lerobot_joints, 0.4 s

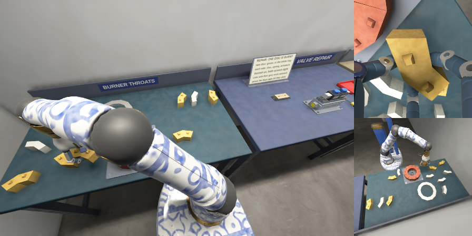R joints -68 33 -14 77 9 69 -52, 334 460 131, 0 3 -100, -25 97 3, 41, tips 0 -27 146, 28 15 146, -23 13 145. Torso joints 485. Base. Camera 14 135 653, 61 -14 -78, -22 -98 0
{"j1.pos": -67.9, "j2.pos": 33.3, "j3.pos": -14.0, "j4.pos": 77.4, "j5.pos": 9.1, "j6.pos": 69.0, "j7.pos": -51.7, "grip.pos": 29, "thumb_x.pos": 0.0, "thumb_y.pos": -27.4, "thumb_z.pos": 145.8, "index_x.pos": 27.6, "index_y.pos": 15.5, "index_z.pos": 146.4, "middle_x.pos": -23.2, "middle_y.pos": 13.1, "middle_z.pos": 145.4, "t1.pos": 485.0, "forward.pos": 0.0, "left.pos": 0.0, "turn_left.pos": 0.0}

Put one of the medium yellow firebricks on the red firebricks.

{"j1.pos": -65.9, "j2.pos": 23.5, "j3.pos": -21.6, "j4.pos": 91.7, "j5.pos": 10.6, "j6.pos": 65.6, "j7.pos": -46.8, "grip.pos": 19, "thumb_x.pos": 0.0, "thumb_y.pos": -13.2, "thumb_z.pos": 140.5, "index_x.pos": 5.5, "index_y.pos": 2.5, "index_z.pos": 136.8, "middle_x.pos": -4.6, "middle_y.pos": 6.5, "middle_z.pos": 137.4, "t1.pos": 484.7, "forward.pos": 0.0, "left.pos": 0.1, "turn_left.pos": 0.0}
